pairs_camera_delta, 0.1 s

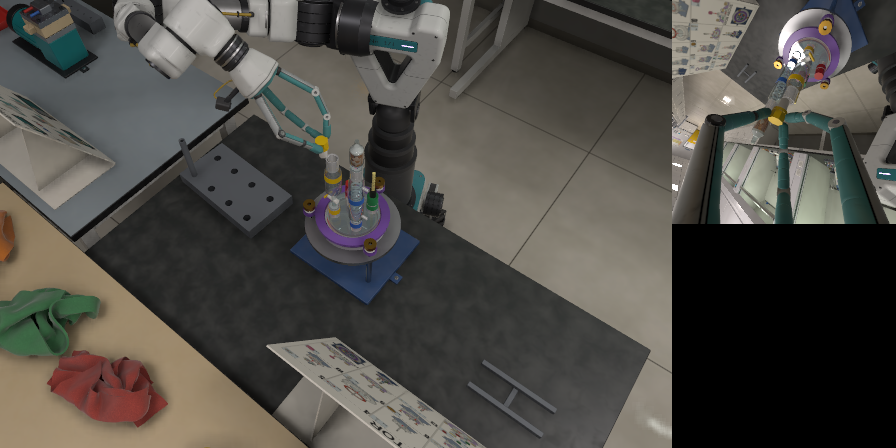R -26 -164 998, 69 56 46, 30 -80 52, 17, tips 0 -28 202, 9 3 199, -7 3 199. Base. Camera 1130, -2 -57 -82

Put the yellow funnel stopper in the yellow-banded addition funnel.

position x=+14 y=-3 z=-4 rotation rx=-1.6 ry=+2.1 rz=-1.7 grip=-15 thumb thumb_x=+0 thumb_y=+9 thumb_z=-2 index index_x=+0 index_y=-4 index_z=-1 middle middle_x=+1 middle_y=-8 middle_z=-2
